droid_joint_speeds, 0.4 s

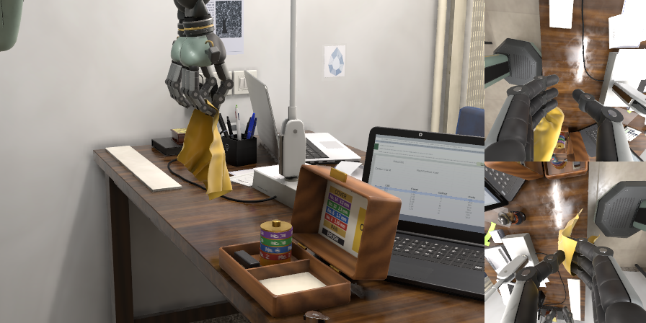R joints 104 12 -108 107 -71 1 -1, 484 -3 278, 14 2 -99, -98 -10 -14, 0, tips 0 -8 144, 23 7 146, 0 9 146, -23 8 146. L joints 106 43 -118 109 -71 6 -21, 501 239 254, 0 1 -100, 100 10 0, 22, tips 0 21 145, 23 -19 147, 0 -19 146, -23 -19 146. Torso joints 829. Base. Camera 113 -1430 529, 28 93 -24, 96 -29 0

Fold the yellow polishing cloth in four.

[0.00, 0.00, 0.00, 0.00, 0.00, 0.00, 0.00, 1.00, 0.000, 0.000, 0.000, 0.000, 0.000, 0.000, 0.000, 0.000, 0.000, 0.000, 0.000, 0.000, 0.00, 0.00, 0.00, 0.00, 0.00, 0.00, 0.00, 0.82, 0.000, 0.000, 0.000, 0.000, 0.000, 0.000, 0.000, 0.000, 0.000, 0.000, 0.000, 0.000, 0.000, 0.000, 0.000, 0.000]
